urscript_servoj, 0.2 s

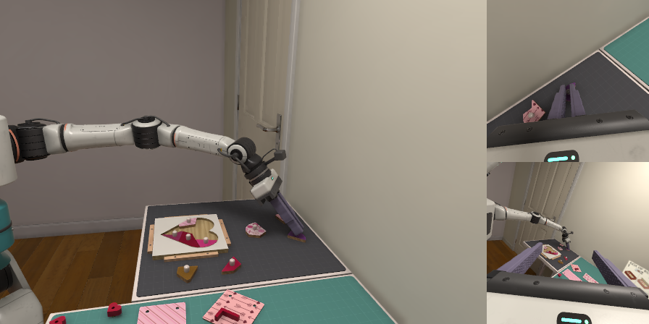R joints 43 31 17 120 -73 87 -27, 403 -157 319, 30 95 -7, 92 -27 27, 128. L joints 96 45 -106 42 -87 48 14, 737 527 28, 61 15 -78, 25 -97 0, 11. Torso joints 205. Base. Camera 974 -218 435, -46 84 -28, 87 49 3
servoj([0.7538, 0.5411, 0.2900, 2.1018, -1.2791, 1.5262, -0.4723]) # right
rq_move(0) # right
servoj([1.6796, 0.7834, -1.8439, 0.7274, -1.5191, 0.8299, 0.2387]) # left
rq_move(233) # left
set_torso([0.205])
set_base([0.000, 0.000, 0.0000])

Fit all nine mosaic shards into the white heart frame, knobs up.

servoj([1.7213, 0.7947, -1.8599, 0.7662, -1.5517, 0.8609, 0.3009]) # left
rq_move(255) # left
